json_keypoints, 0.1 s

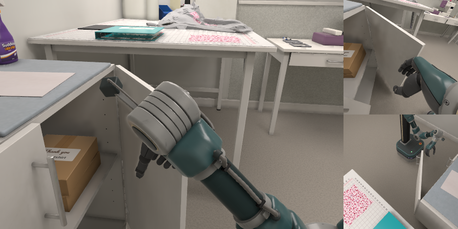R 550 -315 774, 39 -17 -90, -37 -93 1, 44, tips 15 17 125, 21 76 125, 4 76 126, -12 77 122, -27 79 110. Camera 456 111 1079, 11 -91 -41, -99 -12 2
{"arm": {"points": [503.0, -294.8, 882.1, 562.1, -285.5, 773.3, 538.3, -344.6, 774.0], "thumb": [14.5, 17.4, 124.6], "index": [21.4, 76.1, 125.5], "middle": [4.3, 76.1, 125.5], "ring": [-12.3, 76.7, 121.9], "little": [-27.2, 78.8, 109.6]}}

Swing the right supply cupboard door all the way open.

{"arm": {"points": [533.8, -326.6, 883.9, 594.3, -321.8, 775.6, 565.4, -378.6, 775.7], "thumb": [14.5, 17.8, 124.6], "index": [21.4, 76.3, 125.5], "middle": [4.3, 76.8, 125.5], "ring": [-12.3, 76.9, 122.0], "little": [-27.1, 78.8, 109.6]}}
